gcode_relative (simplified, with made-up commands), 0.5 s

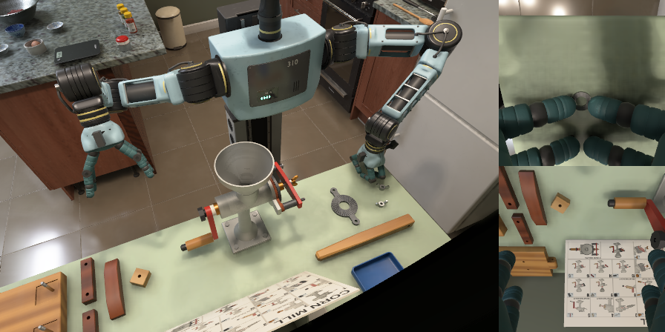R 300 -489 292, 50 0 -87, 0 100 0, 112, tips 19 -66 131, 19 66 131, -19 66 131, -19 -66 131. L 340 218 -8, 0 0 -100, 100 -2 0, 8, tips 19 12 108, 19 -12 108, -19 -9 108, -19 9 108. Base. Camera 828 -359 832, -62 21 -76, 38 92 -5

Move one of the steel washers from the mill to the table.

T2 G91 G1 X0.0 Y0.0 Z0.0 A0.0 B0.0 C0.0 S21.5
T2 M100 (thumb) 0.0 2.6 -1.0
T2 M100 (index) 0.0 -1.2 -1.0
T2 M100 (middle) 0.0 -2.4 0.7
T2 M100 (ring) 0.0 1.9 0.4
